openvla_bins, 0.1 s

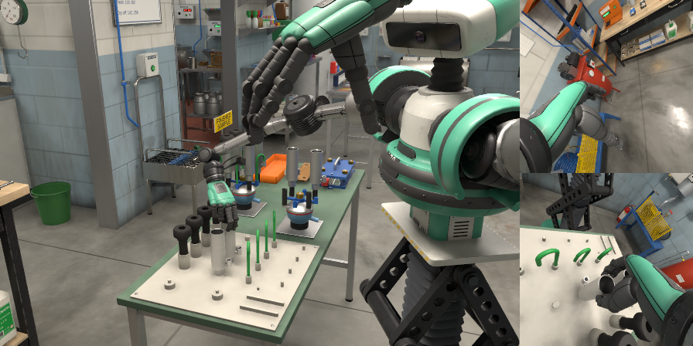R -100 160 1476, 2 94 34, 41 31 -86, 36, tips 15 21 124, 24 72 125, 6 72 125, -10 40 63, -21 39 57. L 53 -48 464, 1 94 33, 99 -5 10, 96, tips 15 12 123, 21 -106 124, 4 -106 125, -13 -107 122, -28 -104 102. Base. Camera 780, -1 -94 -34

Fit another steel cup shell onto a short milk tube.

128 121 126 128 131 129 55 128 129 128 128 127 127 128 127 127 128 128 127 128 128 128 128 128 128 128 128 128 255 128 128 128 128 128 128 128 128 128 128 128 128 128 128 128 128 128 128
